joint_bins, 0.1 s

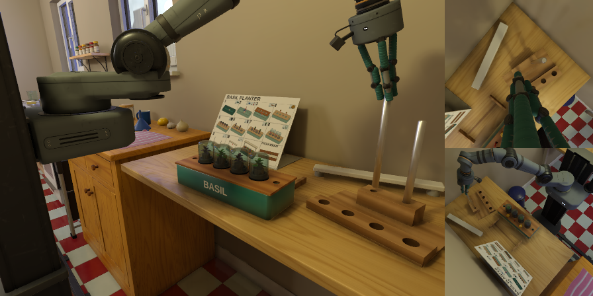R joints 47 -9 47 48 -20 76 -55, 624 -460 311, 29 -20 -94, -11 -98 17, 17. Torso joints 883. Base. Camera -111 -639 370, 66 69 -28, 72 -70 -2

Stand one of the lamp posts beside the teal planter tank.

127 129 125 125 125 136 126 24 128 128 128 128
